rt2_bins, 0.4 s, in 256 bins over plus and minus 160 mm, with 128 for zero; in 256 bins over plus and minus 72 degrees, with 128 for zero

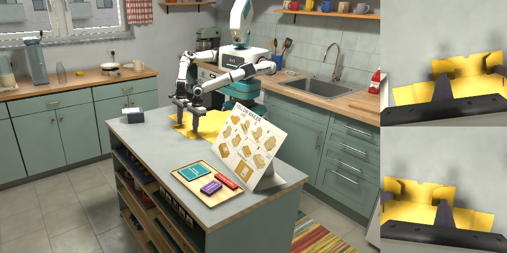R 587 -35 31, 7 -1 -100, -7 -100 0, 0. L 600 134 31, 7 -1 -100, -7 -100 0, 0. Base. Camera 1634 1331 808, -58 -70 -43, -77 64 0

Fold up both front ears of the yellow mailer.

0 129 118 121 128 129 129 255 126 114 121 128 129 129 255 128 128 128
